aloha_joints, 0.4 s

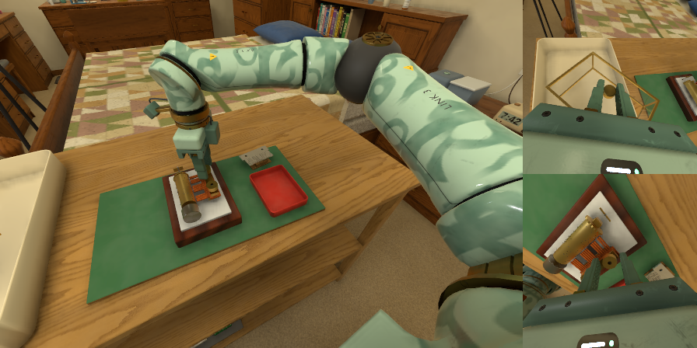R joints 115 25 -98 85 -114 105 -30, 578 -115 889, 0 0 -100, 84 -54 0, 35. L joints 64 71 -32 114 -122 66 -8, 608 325 993, 74 -36 -57, -44 -90 0, 21. Torso joints 192. Base. Head -31 45. Camera 204 -42 1226, 60 -37 -71, -52 -86 0
[1.119, 1.244, -0.565, 1.987, -2.122, 1.158, -0.138, 0.19, 1.999, 0.440, -1.712, 1.492, -1.992, 1.826, -0.532, 0.32, 0.192, 0.000, 0.000, 0.000, -0.543, 0.787]

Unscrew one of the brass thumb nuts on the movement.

[1.117, 1.243, -0.565, 1.988, -2.123, 1.156, -0.137, 0.00, 1.922, 0.446, -1.602, 1.496, -2.117, 1.926, 0.351, 0.32, 0.193, 0.000, 0.000, 0.000, -0.543, 0.787]
